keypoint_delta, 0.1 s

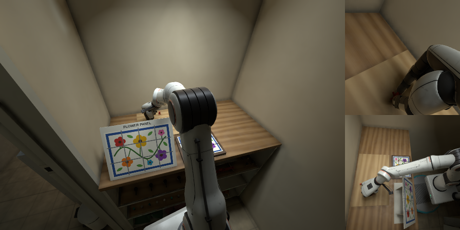R -162 618 706, 0 100 0, -63 0 77, 0, tips 21 54 177, 23 80 178, 9 62 94, -14 58 83, -30 58 75. Base. Camera 1517, 0 62 78, 100 0 0

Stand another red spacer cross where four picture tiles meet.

R503484498t501511496i502489496m500501496r499501499l500501498
